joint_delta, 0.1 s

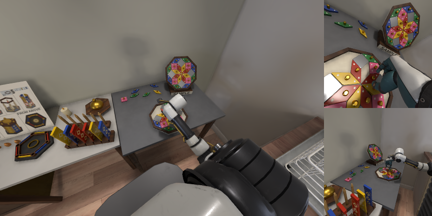R joints 3 23 111 -5 -84 47, 438 -397 837, 3 -2 -100, 74 -67 3, 16, tips 14 25 124, 15 69 126, 7 44 68, -10 40 61, -22 40 55. Torso joints 337. Base. Camera 77 -48 1433, 53 -37 -76, -55 -84 2

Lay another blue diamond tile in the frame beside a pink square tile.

R534512503522470482501t500500500i500501500m500500502r500500502l501499504 B500500500
